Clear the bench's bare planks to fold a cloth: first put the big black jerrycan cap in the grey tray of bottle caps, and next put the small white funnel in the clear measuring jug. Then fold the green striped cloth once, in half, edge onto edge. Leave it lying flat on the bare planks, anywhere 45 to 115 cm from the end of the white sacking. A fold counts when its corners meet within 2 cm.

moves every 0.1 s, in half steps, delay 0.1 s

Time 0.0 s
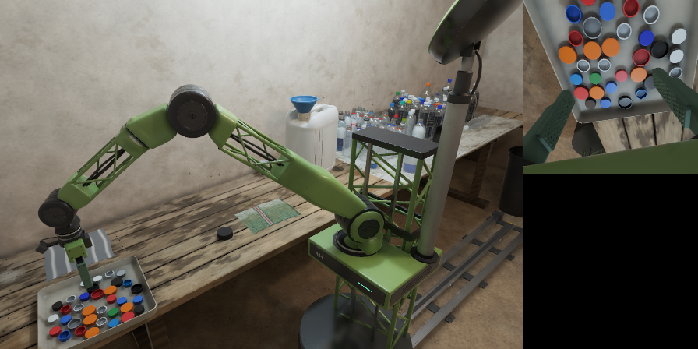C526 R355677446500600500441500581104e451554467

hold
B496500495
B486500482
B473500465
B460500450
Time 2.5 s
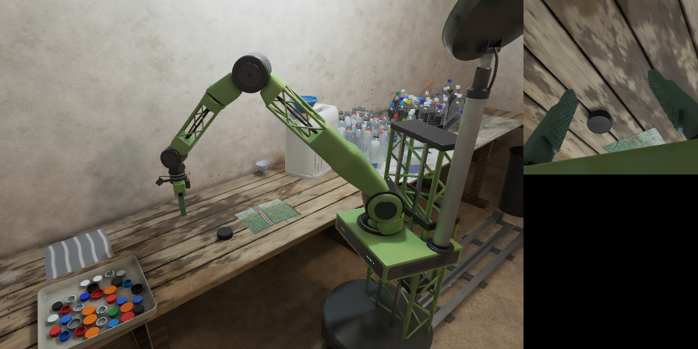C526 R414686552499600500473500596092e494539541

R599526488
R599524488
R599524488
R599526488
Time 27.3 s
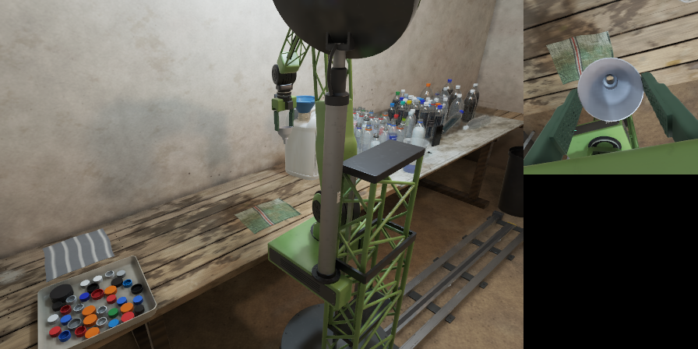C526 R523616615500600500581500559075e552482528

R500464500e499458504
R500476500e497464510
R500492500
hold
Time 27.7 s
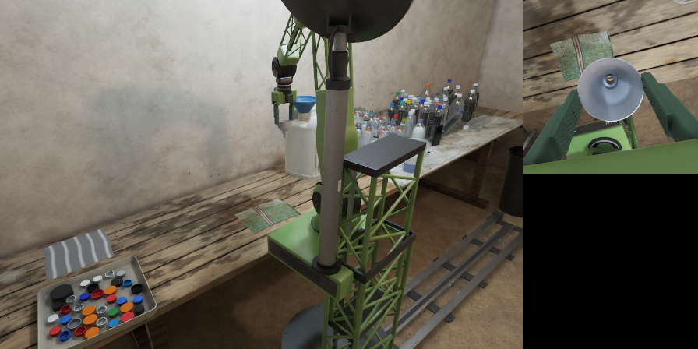C526 R523611615500600500581500559075e551475530

hold
hold
hold
B500499499
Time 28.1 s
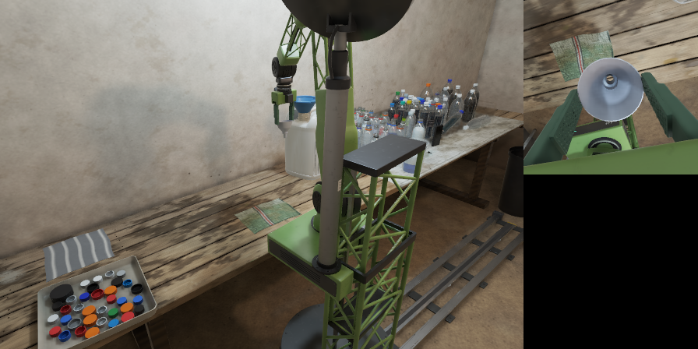C526 R523611615500600500581500559075e551476530

B499494493
B498486483
B498476473
B499467464
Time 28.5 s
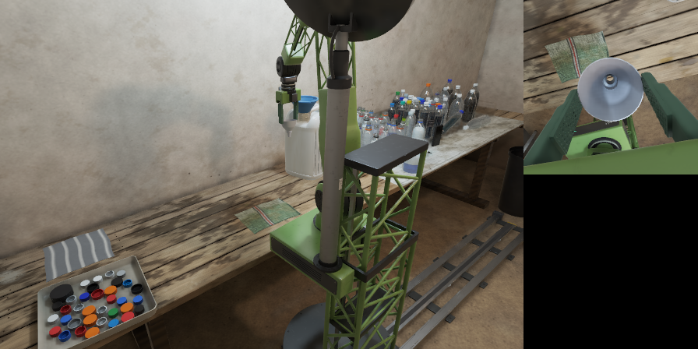C526 R534611620500600500583500556075e558476533

B499460455
B499453447
B501446441
B504440436
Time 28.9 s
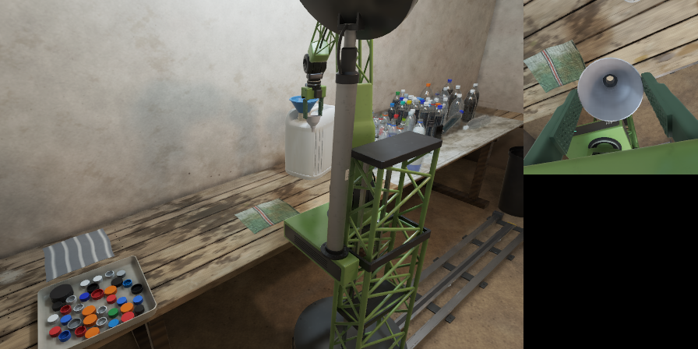C526 R570611637499600500591501542075e581476547

B507436431
B511433428
B515432426
B519433426
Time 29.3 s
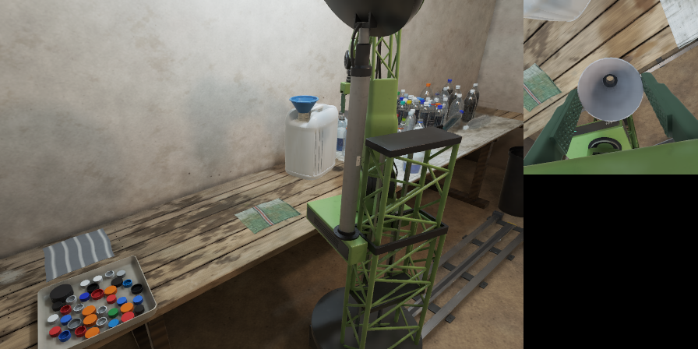C526 R630611658499600500598501519075e614476566

B522436427
B524440430
B526444434
B527450439
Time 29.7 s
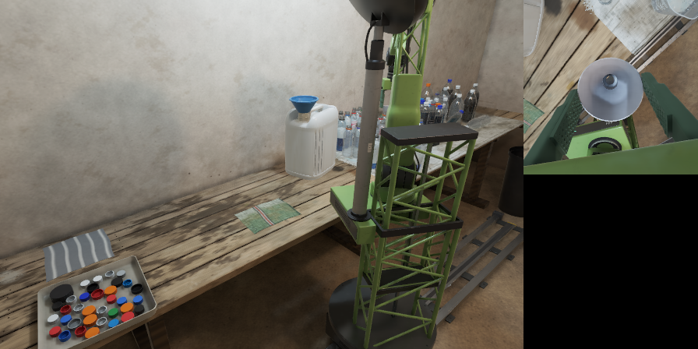C526 R674611668499600500600501501075e647476581

B526457444
B523465452
B520472460
B517479469
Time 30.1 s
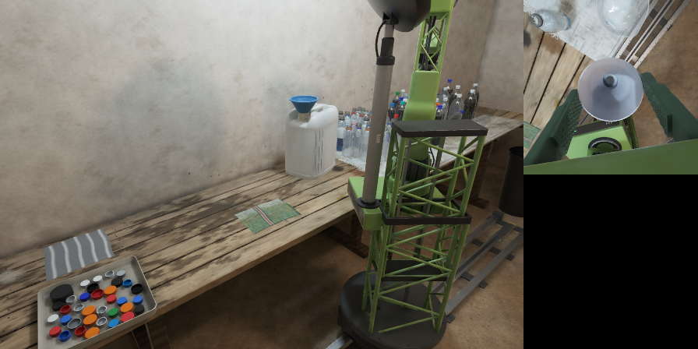C526 R709611672499600500599501486075e669476591

B512486479
B506493489
hold
hold
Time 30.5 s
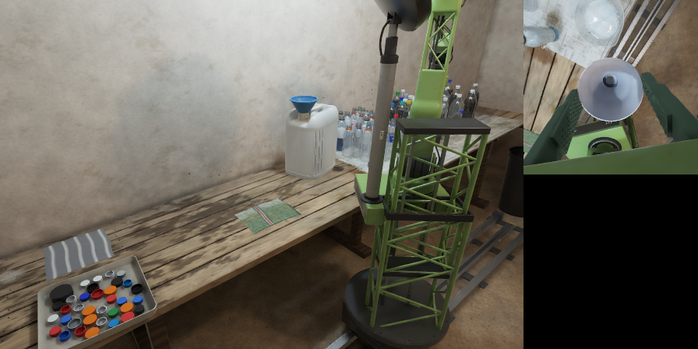C526 R718611673500600500598500482075e675476593

hold
hold
hold
R500526513
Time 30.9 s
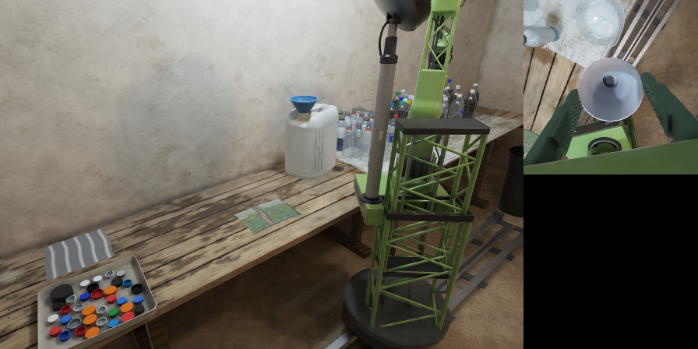C526 R718611673500600500598500482075e675476593

R501554528
R503578541
R503586543
R502590545
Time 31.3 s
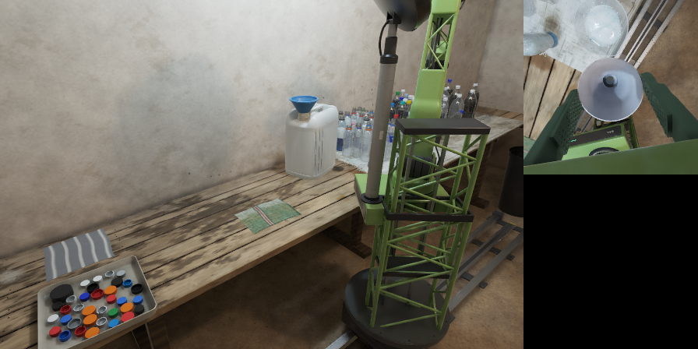C526 R719628681500600500598500482075e682480609

R503586543
R502568534
R500550525
R499526515
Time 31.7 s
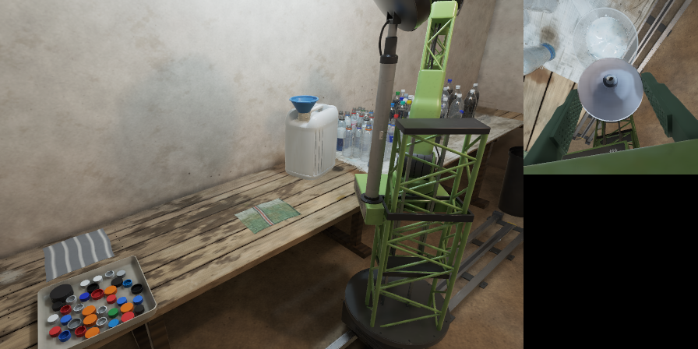C526 R719641688500600500598500482075e689486625

hold
R500500500
hold
R501504503
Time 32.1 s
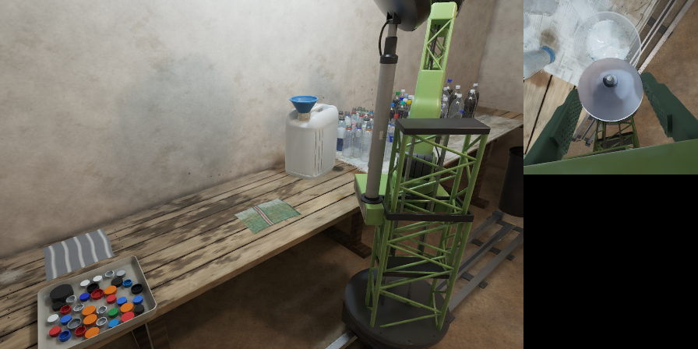C526 R719642689500600500598500482075e689486626

R503522511
R503546522
R504564527498500499500
R503568522
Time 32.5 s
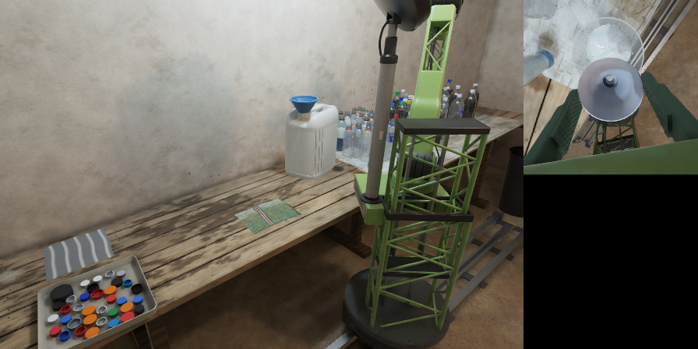C526 R720651692500600500598500482075e693491635

R501572515
R502574507
R501574503
R500574500
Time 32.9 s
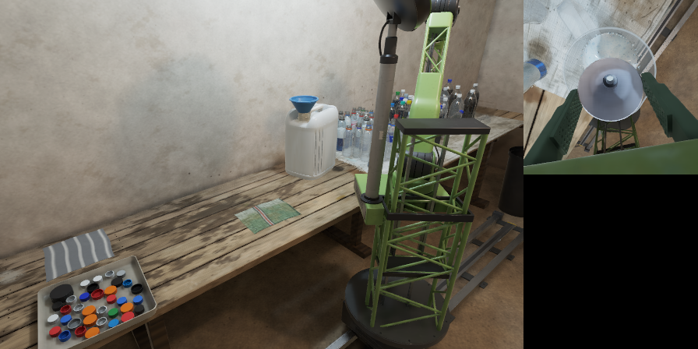C526 R720667694500600499598500482075e699500649

R500574500
R500574500
R500570500
R500562500
